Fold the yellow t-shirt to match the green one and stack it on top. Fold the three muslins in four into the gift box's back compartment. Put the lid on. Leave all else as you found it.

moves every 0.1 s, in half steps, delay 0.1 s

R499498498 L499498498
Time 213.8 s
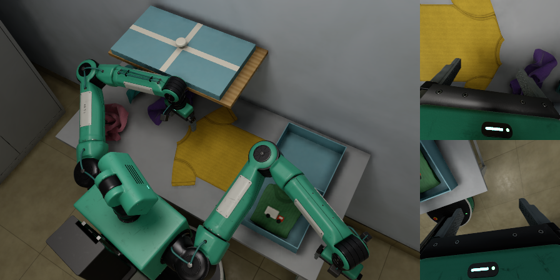C559 R573813311500600500576500435110e523770388 L447817457501600500424501565110e360775489

B500495504
B500482515
B500466528
B500455537
B500450540
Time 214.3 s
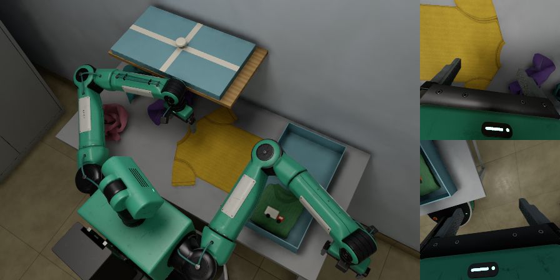C559 R581813315501600500580499440110e526770388 L447817453501600500420501560110e359775483

B500454538
B500465530
B500481516
hold
hold
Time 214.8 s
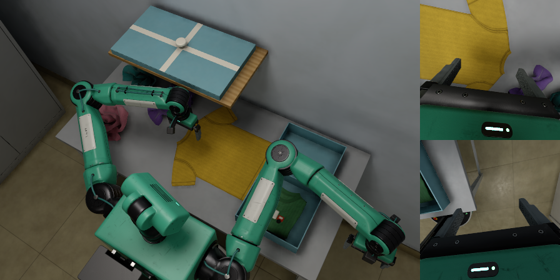C559 R598814321500600500586500448110e535770389 L450816445500600500414500552110e359775463

hold
hold
hold
hold
hold
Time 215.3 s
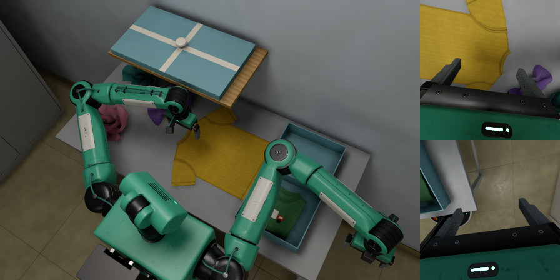C559 R597813321500600500585500448110e535770389 L450817445501600500414501552110e359775463

hold
hold
R502496492499502498500
R506492483496502498500
R510488473494504497500e518514494
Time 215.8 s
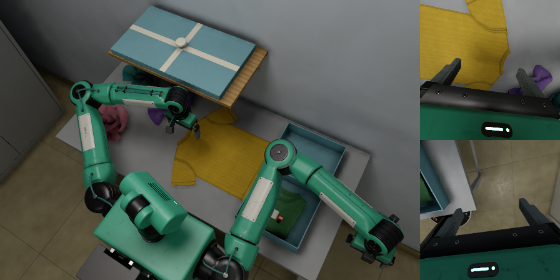C559 R598813320501600499585499447110e536770389 L449817445501600500414501552110e359775463

R514484464491508496500e525522492
R518478455490510494500e532524488
R521472444487510494500e538528485
R521466437482512492500e543532479
R521458430479514492500e545538478
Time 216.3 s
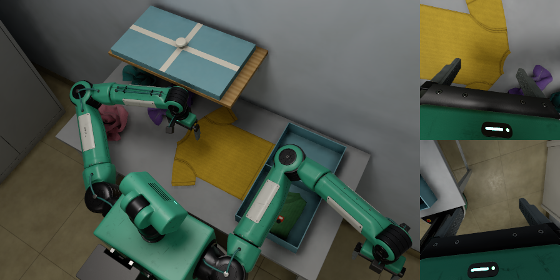C559 R602807309505599489580489442110e543775386 L449817445501600500414501552110e359775463

R520450423476514491500e549540473
R519442417472516491500e556546465
R515432415467516491500e555550463
R511422415464518491500e559554454
R507410417459518489500e559556447
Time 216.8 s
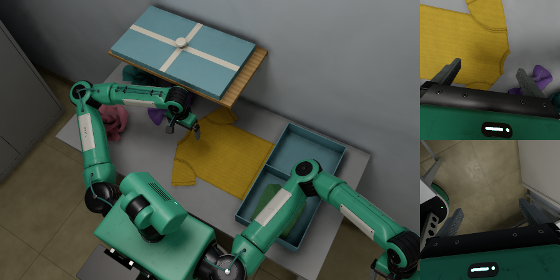C559 R607792288509592462570467436110e558785377 L450816445501600500414501552110e359775463

R503402422456520491500e558558441
R497392432451520492500e559560431
R493384444448520494500e557564423
R490378459442520497500e553564416
R488376479438522497500e546560413
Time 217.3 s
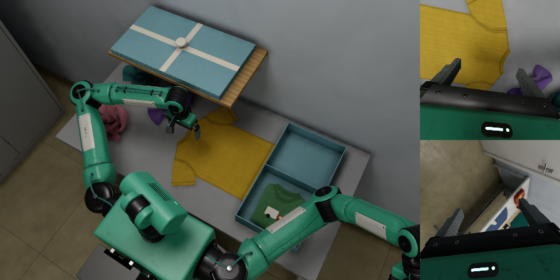C559 R607763270504566425555436447110e574800360 L450816445501600500414501552110e359775463

R488372500434522499500e543556403
R491376519434522502500e540548393
R492384535430524504500e535544385
R494394550429526505500e528534382
R500406563428528507500e520528379
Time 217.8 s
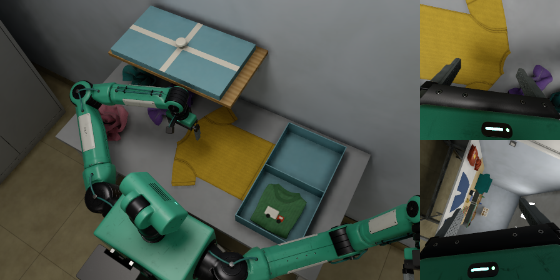C559 R606731274485510402548414484110e585813332 L450817445501600500414501552110e359775463

R507422572426532508500e513520376
R519444577425532507500e507510373
R534468578424530505500e500504373
R550494570424524505500e492500375
R563518556427518501500e486490381
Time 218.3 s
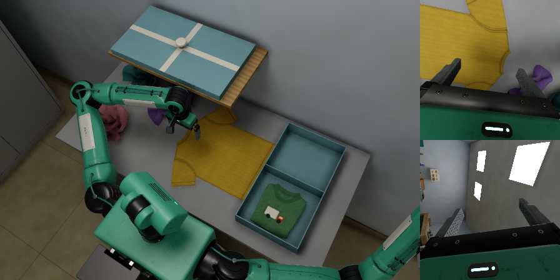C559 R612716295461446425555421528110e588817299 L450817445501600500414501552110e359775463

R569532539430510499500e481482393
R566540522436502501500e480474407
R559540514441498502500e479468420
R552538506444496503500e480466433
R547534501444496503500e480460442
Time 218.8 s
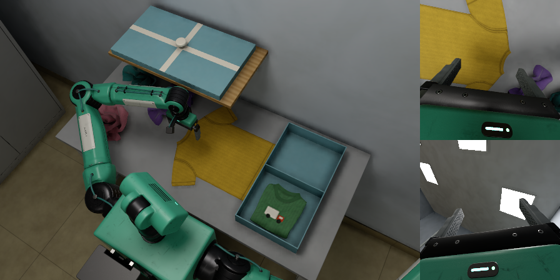C559 R631726303458413473558452565110e583811270 L450816445501600500414501552110e358775463

R543528498445494505500
R537522497450494506500
R530516496453494507500
R524512498453494507500
R520506498456494507500
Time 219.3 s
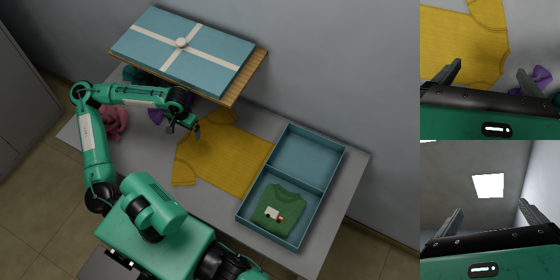C559 R642734303464408516555493583110e578797257 L450817445501600500414501552110e358775463

R516502500458494508500e489448490
R514500504461494509500e490450494
R511496507464494510500e494450501
R508492507467494508500e495454507
R505492509472494507500e496460509
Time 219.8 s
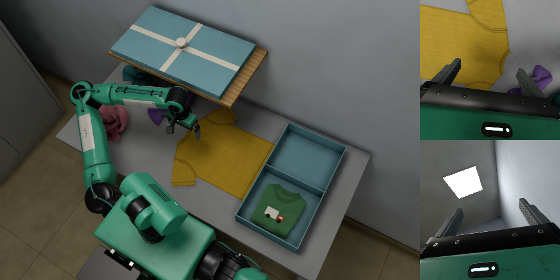C559 R648735304469418547550528582110e575782254 L450817445501600500414500552110e359775463

R503492510474496506500e496464509
R503492510476496507500e497468511
R502492508480498505500e498472513
R501492509484498505500e500478512
R498492508488498503500e501484509
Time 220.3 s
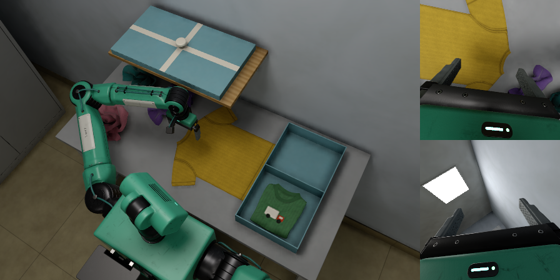C559 R650733306471428564545549575110e573772256 L450817445500600500414500552110e359775463

R498494504492498502500e501488509
R497496502494498501500
hold
hold
hold
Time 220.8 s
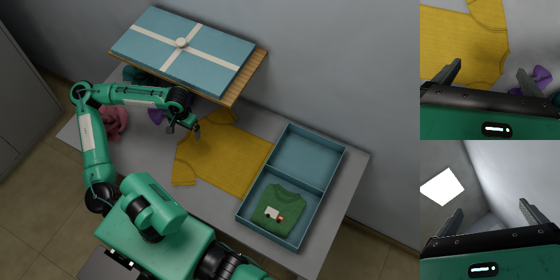C559 R650733308472432568542554572110e573768258 L450817445500600500414500552110e359775463

hold
hold
R494496497
R491494496
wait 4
R497496499503502501500
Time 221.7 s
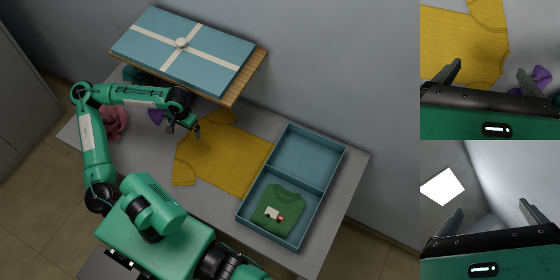C559 R650732307472432568543554572110e573768257 L450817445501600500414500552110e359775463

R500496500503504501500
R504494500502506503500
R510494501503510505500
R515492503506512506500e499510494
R521490504507514508500e500514493
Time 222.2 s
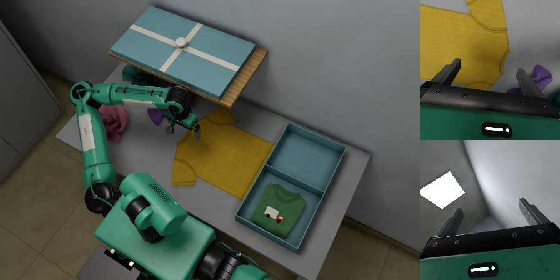C559 R652732307477430567545554572110e572768256 L450817445500600500414500552110e359775463

R527492503508518509500e500512493
R530492503507520512500e497510490
R534494506508522514500e498514489
R538494506507524517500e498514489
R542498508507526519500e497514488
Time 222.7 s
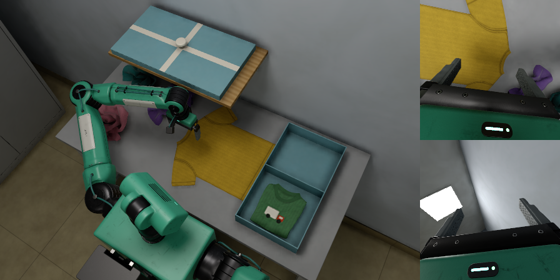C559 R660730309495424564551553567110e572771254 L450817445500600500414500552110e359775463

R544500509505526520500e498516489
R547504512503526521500e498520489
R546510515502528524500e500522488
R546514519499528526500e497522488
R542518524496526528500e498522489
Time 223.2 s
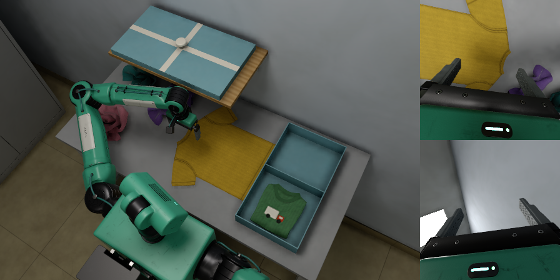C559 R673732312525423559556561556110e571775250 L450816445501600500414500552110e359775463

R538524529491522528500e499524491
R533530536488520530500e500526493
R527532542485520530500e502522496
R517538553480516530500e503524498
R506540557476512530500e502530496
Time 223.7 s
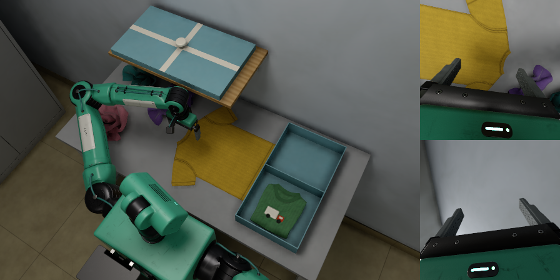C559 R684740321556439556547579539110e571781248 L450817445500600500414500552110e359775463

R494540561472508531500e503530498
R479540568468504528500e506524503
R466542573464498526500e507522508
R452542577460494523500e510524508
R437538574457490518500e511522510
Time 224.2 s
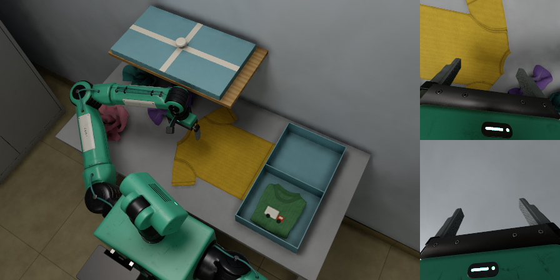C559 R682751339572473564525596512110e572788248 L450817445500600500414500552110e359775463

R425534569455486515500e508518509
R412532568453482514500e513522514
R403530559452480509500e515520517
R397526549450476506500e513514518
R390526541448472502500e515512521
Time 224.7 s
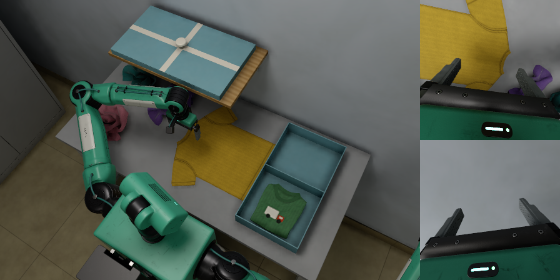C559 R662761357564512576513595473110e574793250 L450817445500600500414500552110e359775463

R387528536447468496500
R386534534445464493500
R382540536441458490500
R377550544438450485500e531506556 Le502500499
R373562556435436480500e531500570
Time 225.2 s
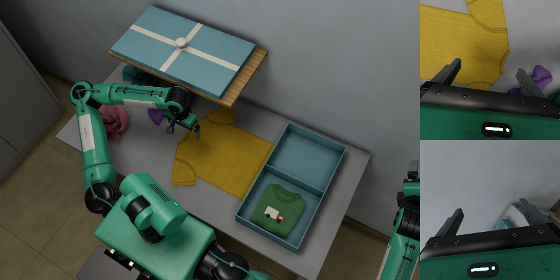C559 R632770368542550576531570436110e578796257 L450816445501600500414500552110e359775463

R367568566433424477500e534488586
R375568568439420478500e535488591
R391560559448424479500e529486594
R399554550454424481500e524484593
R409544542458428483500e518478587
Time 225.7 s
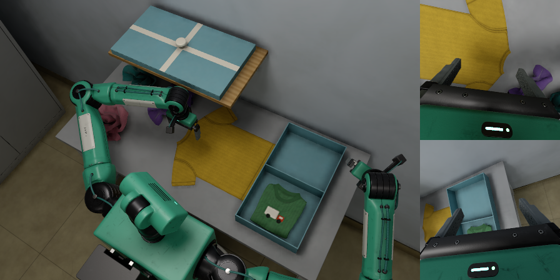C559 R600788384511583555583523448110e586794277 L450817445500600500414500552110e359775463

R415538533461432485500e513478582
R424532524467436487500e508480574
R433526516471442489500e504478567
R442520511472448491500e502480563
R448514507474452492500e501482553
